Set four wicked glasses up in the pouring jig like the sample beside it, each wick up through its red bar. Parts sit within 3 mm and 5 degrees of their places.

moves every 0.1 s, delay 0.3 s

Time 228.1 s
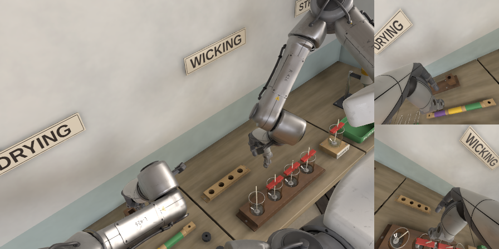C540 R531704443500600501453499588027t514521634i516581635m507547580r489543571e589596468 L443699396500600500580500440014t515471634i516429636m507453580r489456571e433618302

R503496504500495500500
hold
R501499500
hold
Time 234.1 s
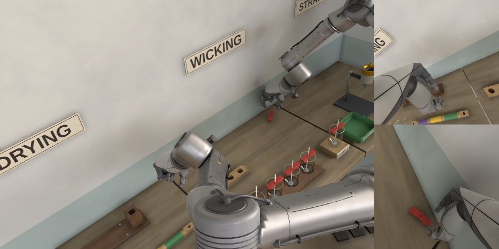C540 R563750563503598517407497536027t514521634i516581635m507547580r489543571e635631533 L463698419500600500580500440014t515471634i516429636m507453580r489456571e500617320

R500516500t502511500i500489500
R501512500t502510500i501489500
R501506500t501509500i500495500
Rt500503500i500495500
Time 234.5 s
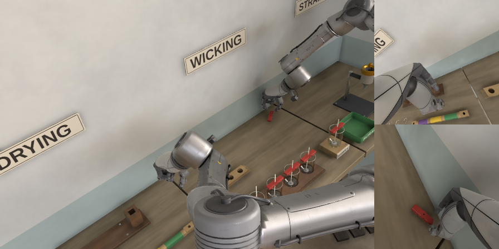C540 R563755563503598517407497536012t515530634i517571636m507547580r489543571e634636533 L463698419500600500580500440014t515471634i516429636m507453580r489456571e500617320

Rt500500499i500497499
Rt500504498i501492497m500500499r500500499
Rt501509497i502489496m500500496r500500497
Rt501511497
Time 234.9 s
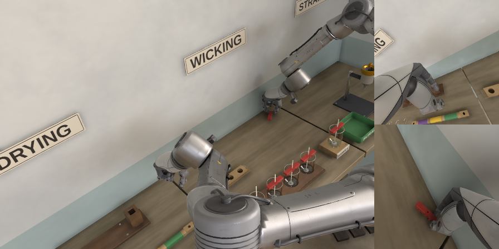C540 R563757564503598517407497536005t516535634i517565636m507547580r489543571e634638533 L463698419500600500580500440014t515471634i516429636m507453580r489456571e500617320

Rt501511497m500500497r500500497
R502495499t500511497m500500497r500500497
R502489499t500511497m500500497r500500497
R499481491500501500500t500511497m500500497r500500497
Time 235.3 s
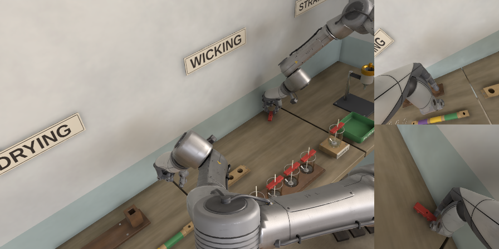C540 R563757564503598517407497536004t516536634i517563635m507547576r489543568e634638533 L463698419500600500580500440014t515471634i516429636m507453580r489456571e500617320

R496475477500502500500t500510497m500500497r500501497
R493474462500504500500t500510497m500500497r500501497
R492477453500506500500t500510497m500500497r500501497
R489481449500506500500t500510497m500500497r500501498e492494497
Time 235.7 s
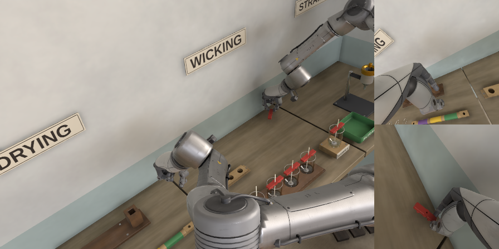C540 R562750560503598517407496537004t516536634i517563635m507547572r489544564e636632534 L463698419500600500580500440014t515471634i516429636m507453580r489456571e500617320

R488484448500506500500t500510497m500501497e485496495
R488486447500506499500t500510497r500502499e479497493
R489487446500506499500t500510497e477498492
R489487447499506500500t500510497e473500490
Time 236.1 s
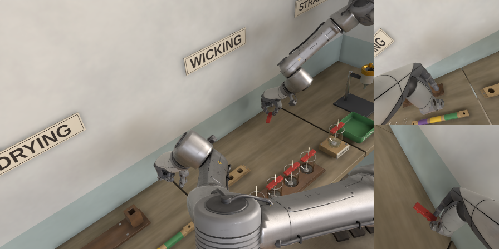C540 R557742540504598517411496545004t516536634i517563635m507548569r489545561e636629533 L463698419500600500580500440014t515471634i516429636m507453580r489456571e500617320

R489487447499506500500t500510497e469499487
R489486448500506500500t500510497
R489487447500506499500t500510497
R489486447500506500500t500510497
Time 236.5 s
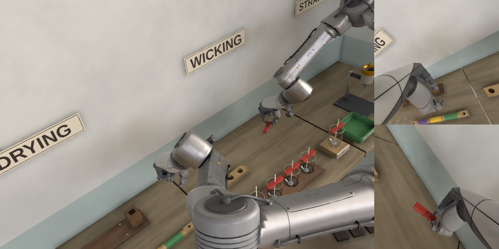C540 R552736518506599516415496553004t516536634i517563635m507548568r489547560e626628530 L463698419500600500580500440014t515471634i516429636m507453580r489456571e500617320

R489487448500506500500t500510497
R489487448500506500500t500510497
R489487448500506499500t500510497 L502499500
R489486448500506499500t500510497
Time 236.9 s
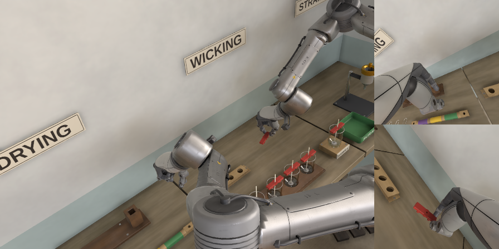C540 R546731496507598516420496560004t516536634i517563635m507548568r489547560e611628522 L463698419500600500580500440014t515471634i516429636m507453580r489456571e500617320

R490487448500506500500t500510497
R490486448500506500500t500510497
R489486448499506500500t500510497
R489487448499506500500t500510497
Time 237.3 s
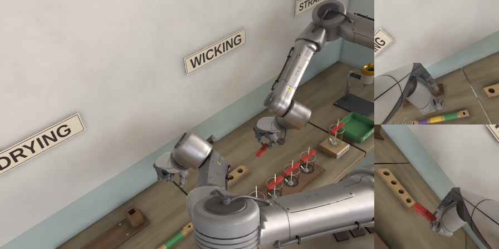C540 R541726474509598516426496567004t516536634i517563635m507548568r489547560e596629510 L463699419500600500580500440014t515471634i516429636m507453580r489456571e500617320

R489487448500506500500t500510497
R490487449500506500500t500510497
R491487451500506500500t500510497
R493489461500505500500t500510497
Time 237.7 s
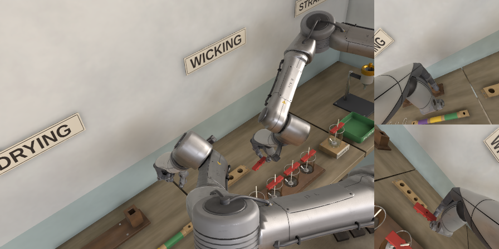C540 R535720452510598514432496573004t516536634i517563635m507548568r489547560e582630494 L463699419500600500580500440014t515471634i516429636m507453580r489456571e500617320

R495492473t500510497
R498495486499502501500t500510497
R500498495t500510497
R501499499500500500500t500510497
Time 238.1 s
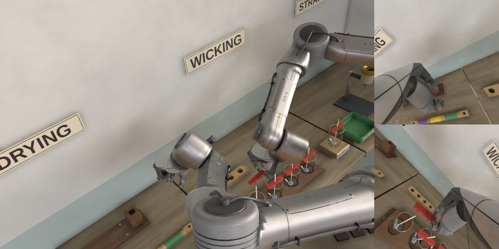C540 R531716435512598514437496578004t516536634i517563635m507548568r489547560e575630479 L463699419500600500580500440014t515471634i516429636m507453580r489456571e500617321

Rt500511497
Rt501511497
R502503500501501499500t500510497
R502509501504504496500t500510497
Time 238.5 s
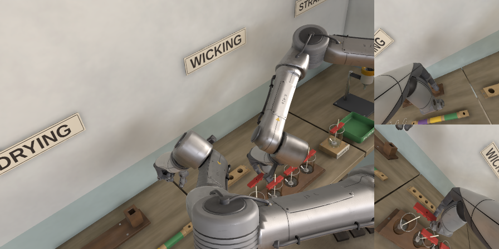C540 R531716434512598514438497578004t516536634i517563635m507548568r489547560e574630478 L463698419500600500580500440014t515471634i516429636m507453580r489456571e500617321

R501513501505505495500t500510497
R501515500504504496500t500510497
R501514500503502498500t500510497
R502513500t500510497
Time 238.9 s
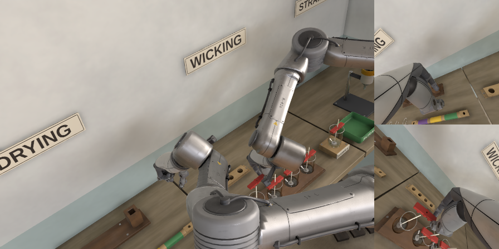C540 R531719434517597517441496581004t516536634i517563635m507548568r489547560e572633474 L463698419500600500580500440014t515471634i516429636m507453580r489456571e500617321

R502514498500500500500t500510497
R503520495t500510497
R503521494t500510497
R502518496t501510497
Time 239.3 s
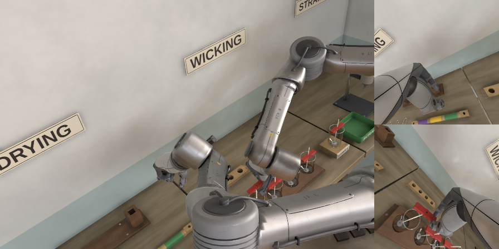C540 R531725434520596519443495582004t516536634i517563635m507548568r489547560e571637471 L463698419500600500580500440014t515471634i516429636m507453580r489456571e500617321

R501511498t501510497
R500506499t501510497
R500503499t501510497e500507499
R501503499t501510497e501510502
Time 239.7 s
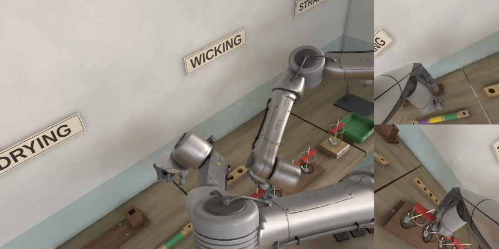C540 R532733432520596519443496582004t516536634i517563635m507548568r489547560e570643469 L463699419500600500580500440014t515471634i516429636m507453580r489456571e500617321

R502502500t501510497e501512501
Rt501510497
Rt501510497
Rt501510497
